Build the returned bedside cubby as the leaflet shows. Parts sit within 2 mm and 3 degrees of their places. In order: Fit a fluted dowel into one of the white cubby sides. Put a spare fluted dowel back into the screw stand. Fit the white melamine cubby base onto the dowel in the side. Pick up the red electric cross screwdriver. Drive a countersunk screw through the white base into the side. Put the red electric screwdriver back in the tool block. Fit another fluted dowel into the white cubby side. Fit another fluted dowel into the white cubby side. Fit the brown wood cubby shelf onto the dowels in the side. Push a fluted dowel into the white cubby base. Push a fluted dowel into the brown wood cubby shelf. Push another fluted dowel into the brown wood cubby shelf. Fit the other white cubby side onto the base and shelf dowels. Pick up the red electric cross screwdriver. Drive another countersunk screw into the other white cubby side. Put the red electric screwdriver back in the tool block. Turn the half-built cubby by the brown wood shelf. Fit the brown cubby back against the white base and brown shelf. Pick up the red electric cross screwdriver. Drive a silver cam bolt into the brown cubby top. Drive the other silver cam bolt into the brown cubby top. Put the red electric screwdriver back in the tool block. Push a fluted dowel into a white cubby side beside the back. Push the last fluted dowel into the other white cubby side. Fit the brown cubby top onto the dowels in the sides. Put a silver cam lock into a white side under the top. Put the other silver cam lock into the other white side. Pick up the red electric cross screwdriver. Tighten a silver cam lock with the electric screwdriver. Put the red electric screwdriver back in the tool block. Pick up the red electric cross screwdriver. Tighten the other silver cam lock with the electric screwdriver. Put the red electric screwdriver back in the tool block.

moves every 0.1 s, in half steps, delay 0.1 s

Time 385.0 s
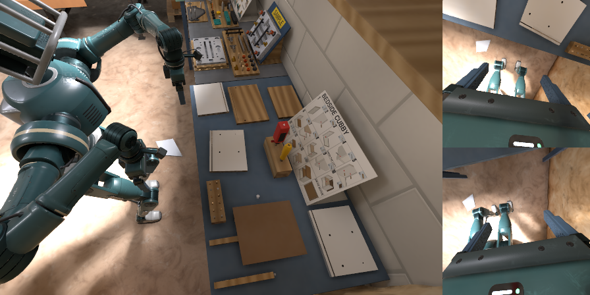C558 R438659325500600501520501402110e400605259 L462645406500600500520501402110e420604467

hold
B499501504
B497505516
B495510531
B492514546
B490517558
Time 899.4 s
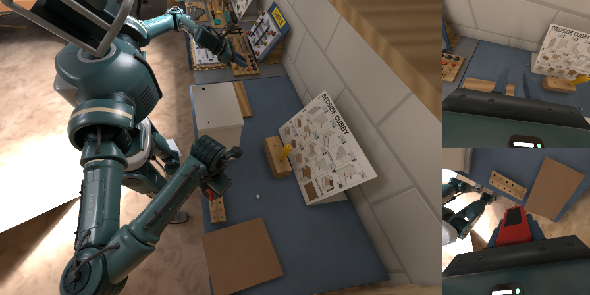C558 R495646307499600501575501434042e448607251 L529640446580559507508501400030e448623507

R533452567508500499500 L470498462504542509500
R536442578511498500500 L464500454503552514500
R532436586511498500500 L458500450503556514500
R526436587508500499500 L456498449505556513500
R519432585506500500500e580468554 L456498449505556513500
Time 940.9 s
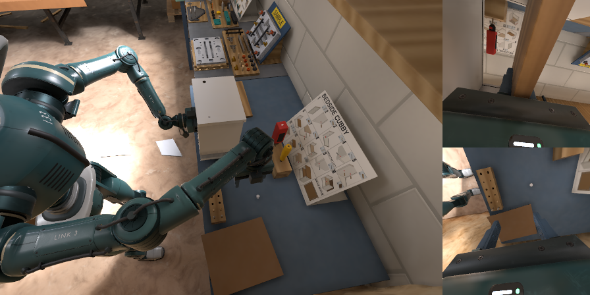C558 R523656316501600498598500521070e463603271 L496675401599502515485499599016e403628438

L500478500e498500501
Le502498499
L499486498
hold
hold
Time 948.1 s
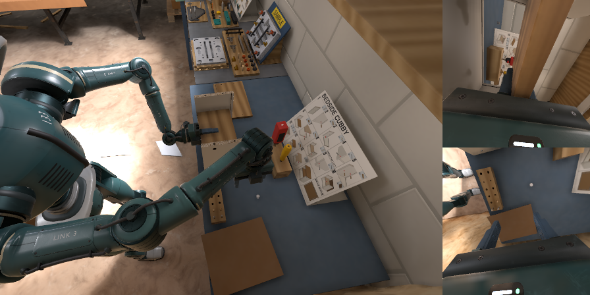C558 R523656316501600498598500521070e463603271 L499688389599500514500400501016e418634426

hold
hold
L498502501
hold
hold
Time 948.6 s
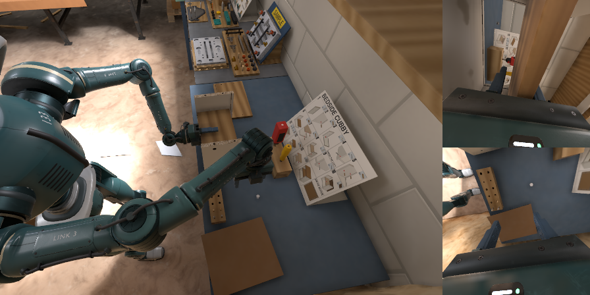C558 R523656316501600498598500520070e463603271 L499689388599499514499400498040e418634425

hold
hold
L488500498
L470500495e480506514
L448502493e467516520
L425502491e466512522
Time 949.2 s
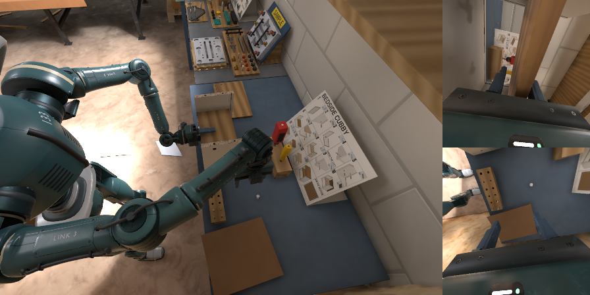C558 R523656316501600498598500521070e463603271 L490689387599499514499400498040e414636428

L414502489e469508519
L414502489e472508516
L427500490e475510512
L450500494500500500500e478510511
L475500497e485508506
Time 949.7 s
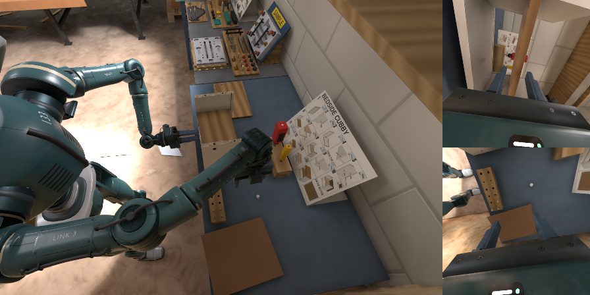C558 R523656316501600498598500520070e463603271 L473689385599499514500400498040e407639432

hold
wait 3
L500500500
L500502500
L502504499
hold
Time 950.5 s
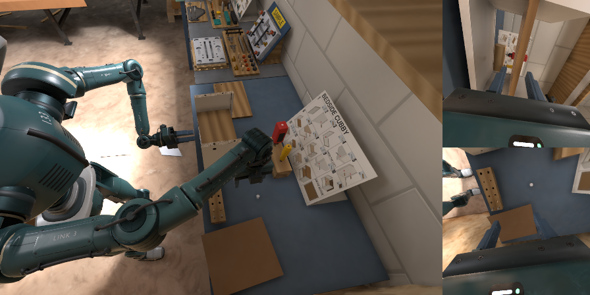C558 R523656316501600498598500520070e463603271 L472690385599499514499400498040e406639432

L500500500
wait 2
B494504500
B484511500
B472519500
B462525499
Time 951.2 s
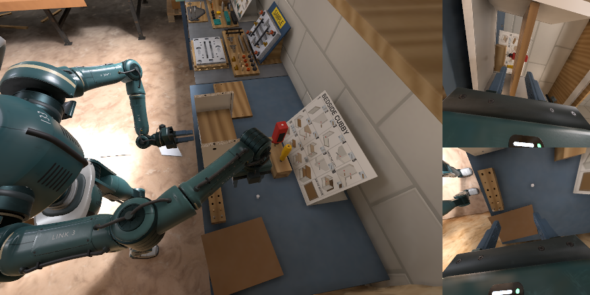C558 R517657319500600498598500520070e456603274 L465690388599499514500400498040e400639435

B456530499
B454531499
B455530500
B460526500
B469521500
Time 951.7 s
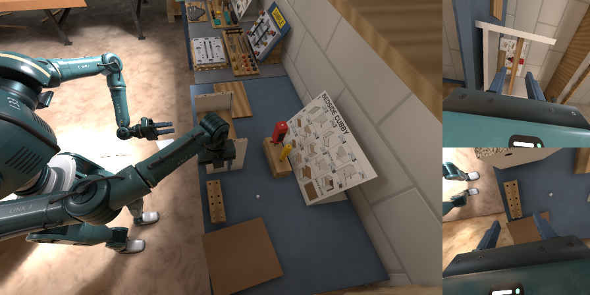C558 R492656330501600498598500520070e430603286 L441690399599499514499400498040e374639447

B480514499
hold
hold
hold
hold
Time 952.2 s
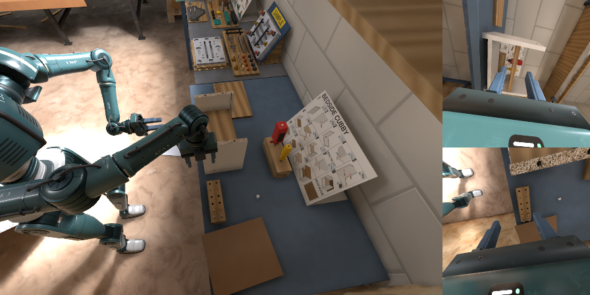C558 R485656333501600498598500520070e425603289 L434690402599499514500400498040e369639450

hold
hold
hold
B500500499
B502504490
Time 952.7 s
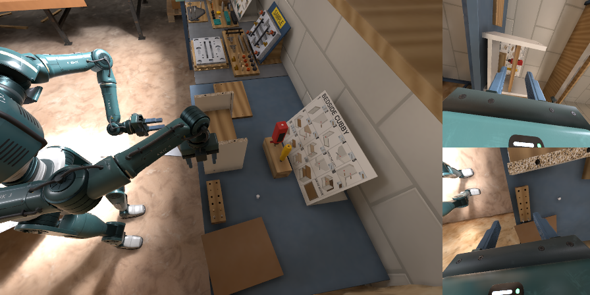C558 R485656333501600498598500520070e425603289 L434690402599499514499400498040e369639450

B504510473
B507517456
B508521444
B509523440
B509522443
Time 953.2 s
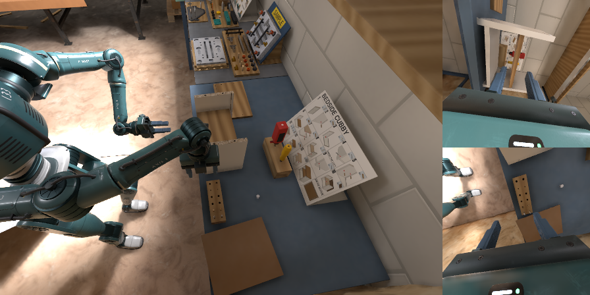C558 R486656317500600497600500504070e419603283 L447690393600499497499400499040e390639451

B507518454
B505511470
B502504488
hold
hold
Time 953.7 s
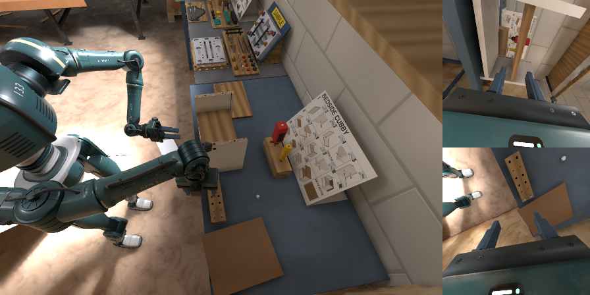C558 R485656307500600498600500494070e416603280 L454690387599499487499400499040e403639450

hold
hold
R500502500500500500460
R500504504503502501460
R497512510507504501460
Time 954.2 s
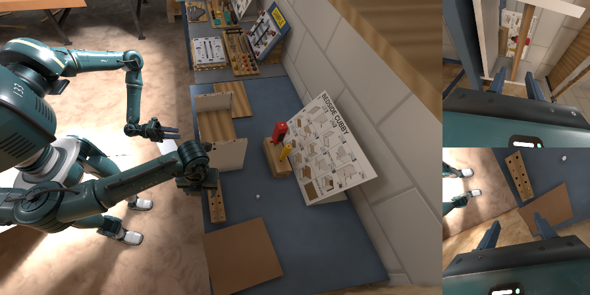C558 R485657307500600498600500494058e416603280 L454690387599499488499400499040e403639450

R494530524518510502464
R491548538529516503500
R488564552538520504500
R487574563545524506500
R488572563550530506500
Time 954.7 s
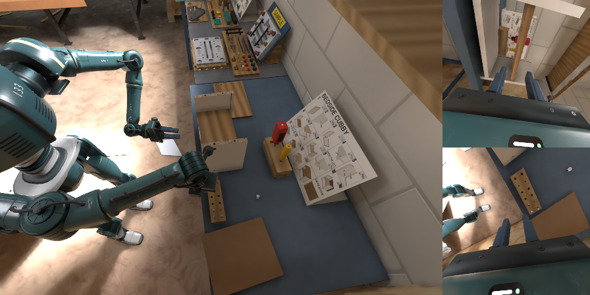C558 R482670319498596526597508479022e415614274 L454690387599499488499400499040e403639450

R490564556550532506500
R492550544547534509500e479556463
R494538535545536510500
R498530527543538511500
R497526520543538511500
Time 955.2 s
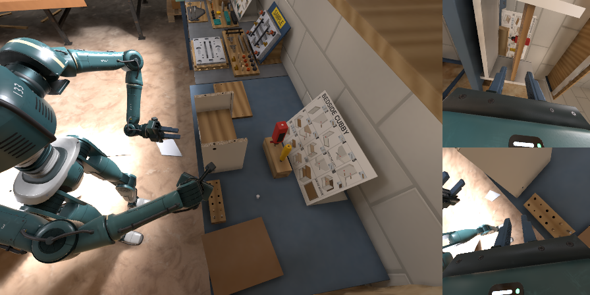C558 R481683330505577564585531456022e410630265 L454690387599499488499400499040e403639450

R502522510541540512500
R504520500539542512500
R506514487539542512500
R507510476538542515500
R510510466536542516500
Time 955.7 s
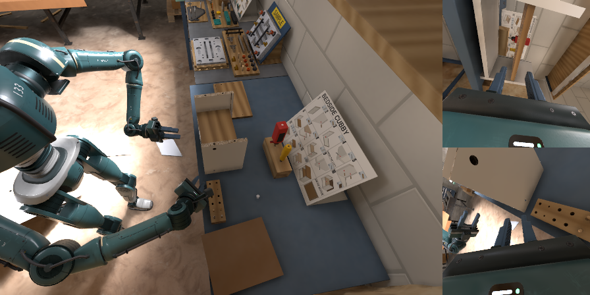C558 R482687328526551582558559444022e399645255 L454690387599499488499400499040e403639450

R510510460536542514500
R508510450534544515500e451536464
R507510437534546515500e447532463
R505510427533546513500e444532466
R502512418533546513500
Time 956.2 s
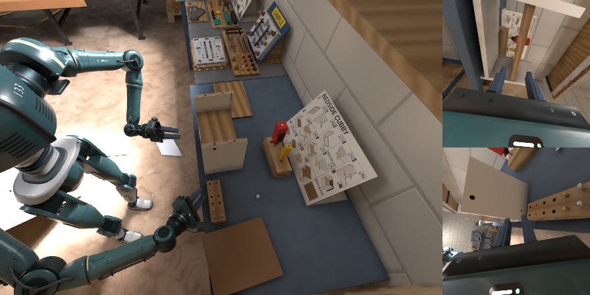C558 R485689313555531578525582449022e386655246 L454690387599499488499400499040e403639450

R501510409531546513500
R498510404531544513500
R493510402530544512500
R485510396528544510500
R481506393526542507500
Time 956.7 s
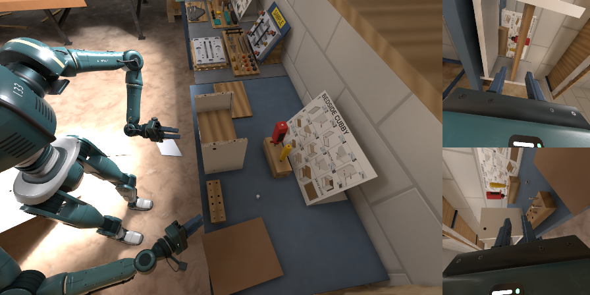C558 R483692286580520556497595470022e368662239 L454690387599499488499400499040e403639450

R478506390524542507500
R476508397522540506500
R479506405519536505500
R485506429517526504500
R490502452512518502500
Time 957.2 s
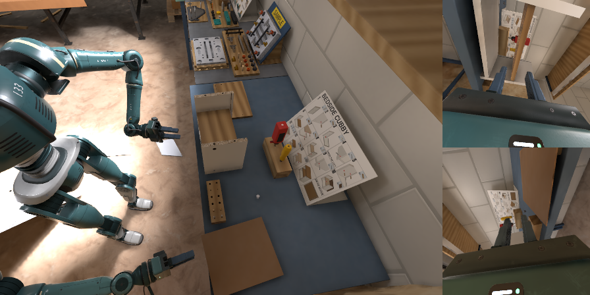C558 R478694261593517531485598491022e354666237 L454690387599499488499400499040e403639450

R495502476
hold
hold
hold
hold
R503506501
